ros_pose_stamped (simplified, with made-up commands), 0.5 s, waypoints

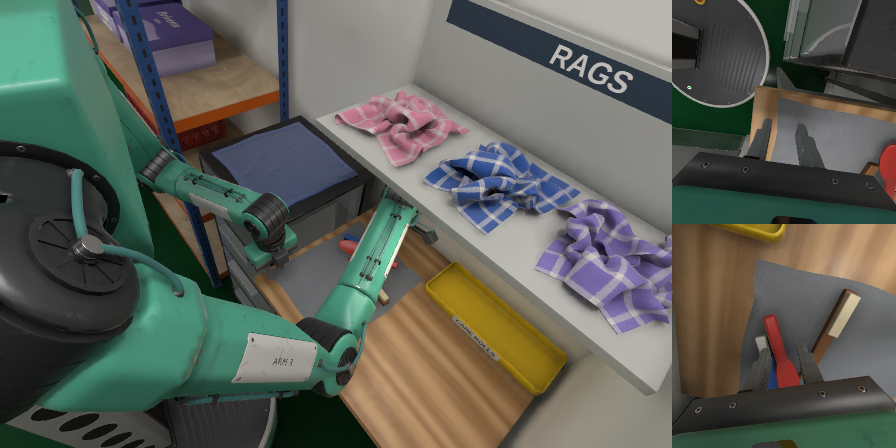R 611 -61 853, 0 0 -100, -82 -57 0, 35. L 344 20 843, 7 1 -100, 98 20 7, 33. Base. Camera 188 -430 1575, 38 54 -76, 87 -48 9
right_pose: {position: {x: 0.6108, y: -0.0609, z: 0.8532}, orientation: {x: 0.887, y: -0.462, z: 0.002, w: 0.001}}
right_gripper: {position: 0.0351}
left_pose: {position: {x: 0.3441, y: 0.0205, z: 0.8432}, orientation: {x: 0.634, y: 0.773, z: 0.025, w: 0.022}}
left_gripper: {position: 0.0325}
base: {forward: 0.0000, left: 0.0000, turn_left: 0.000}

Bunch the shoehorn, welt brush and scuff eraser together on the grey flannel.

right_pose: {position: {x: 0.6324, y: -0.0718, z: 0.8222}, orientation: {x: 0.907, y: -0.421, z: 0.000, w: -0.001}}
left_pose: {position: {x: 0.3441, y: 0.0204, z: 0.8432}, orientation: {x: 0.634, y: 0.773, z: 0.025, w: 0.022}}
base: {forward: 0.0000, left: -0.0001, turn_left: 0.000}
